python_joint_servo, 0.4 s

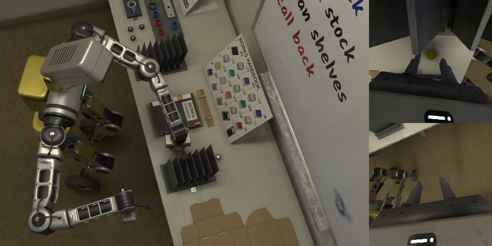R joints 84 86 -75 111 -87 99 6, 355 -414 247, 0 0 -100, 34 -94 0, 44. L joints 75 -9 -101 46 85 -74 -19, 497 -66 43, 0 0 -100, -97 -23 0, 49. Torso joints 397. Base. Camera 501 -643 1916, 1 35 -94, 99 15 6
right.servo_j([1.474, 1.502, -1.316, 1.943, -1.519, 1.723, 0.102])
right.gripper.move(0.044)
left.servo_j([1.312, -0.161, -1.755, 0.798, 1.480, -1.294, -0.338])
left.gripper.move(0.049)
torso.move(0.397)
base.move(0.000, 0.000, 0.000)

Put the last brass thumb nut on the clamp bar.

right.servo_j([1.474, 1.503, -1.317, 1.944, -1.519, 1.722, 0.101])
left.servo_j([1.252, -0.202, -1.766, 0.705, 1.458, -1.252, -0.379])
